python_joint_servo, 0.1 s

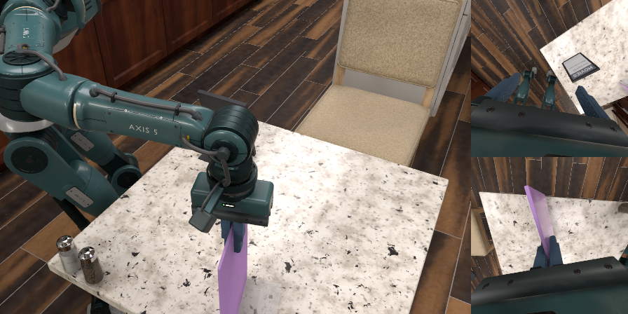R joints 35 92 -41 62 95 -85 89, 316 -701 226, 1 1 -100, -88 47 0, 4. L joints 114 5 -90 74 -67 98 -109, 449 -34 418, 0 0 -100, 0 -100 0, 110. Torso joints 413. Camera 200 -1150 769, 20 75 -62, 96 -26 -1
right.servo_j([0.612, 1.609, -0.718, 1.088, 1.661, -1.490, 1.552])
right.gripper.move(0.004)
left.servo_j([1.995, 0.095, -1.578, 1.299, -1.170, 1.713, -1.909])
left.gripper.move(0.110)
torso.move(0.413)

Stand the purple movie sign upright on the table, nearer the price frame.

right.servo_j([0.622, 1.614, -0.703, 1.092, 1.652, -1.513, 1.555])
right.gripper.move(0.001)
left.servo_j([1.996, 0.097, -1.577, 1.302, -1.170, 1.712, -1.908])
